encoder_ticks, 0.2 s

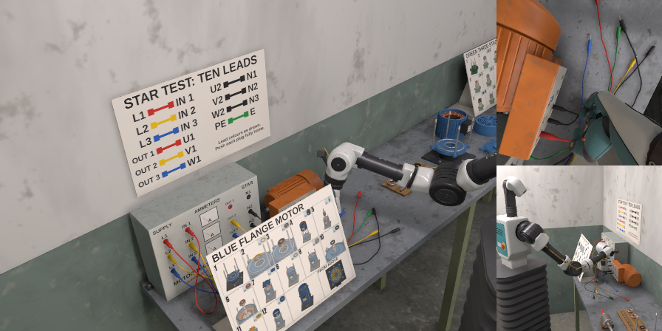R joints 34 19 70 -153 90 -45, 602 -234 105, 65 49 -58, -43 -39 -81, 11, tips 17 29 106, 18 65 108, 7 43 74, -10 40 66, -22 39 60. Torso joints 448. Base. Camera 342 872 1004, 32 -79 -52, -94 -32 -9
2429,2266,2842,305,3072,1541,11,17,29,106,18,65,108,7,43,74,-10,40,66,-22,39,60,448,0,0,2048

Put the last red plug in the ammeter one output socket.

2478,2265,2776,292,3139,1580,11,17,29,106,18,65,108,7,43,75,-10,40,66,-21,39,59,448,0,0,2048
